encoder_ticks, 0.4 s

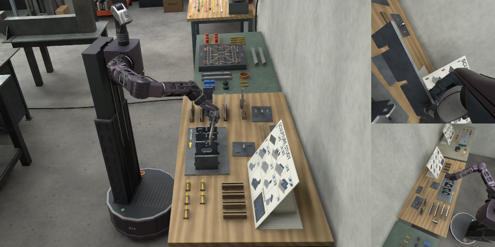R joints 102 52 -118 104 44 -59 54, 577 -258 214, 13 -38 -92, 98 19 6, 0, tips 13 32 103, 19 45 105, 5 44 105, -8 33 52, -17 32 46. Torso joints 771. Base. Camera 891 -1762 1246, -24 79 -56, 97 24 -7
3207,2637,710,3226,2545,1382,2658,0,13,32,103,19,45,105,5,44,105,-8,33,52,-17,32,46,771,0,0,2048

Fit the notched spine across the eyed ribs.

3207,2637,710,3222,2548,1384,2654,0,19,71,76,15,24,93,3,23,90,-8,33,52,-17,32,46,771,-45,17,2048
